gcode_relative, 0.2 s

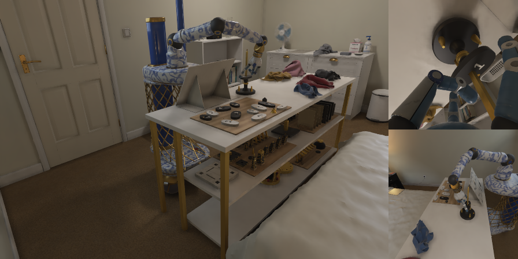R 426 371 883, -26 -1 -96, -96 -3 26, 112, tips 0 26 96, 72 42 146, -71 41 146. Base. Camera 1458 -1053 1249, -70 59 -40, 66 75 -5

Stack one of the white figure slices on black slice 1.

G91 G1 X24.2 Y-9.3 Z9.6 A0.0 B0.0 C-2.6 S110.9
M100 (thumb) 0.0 1.2 1.2
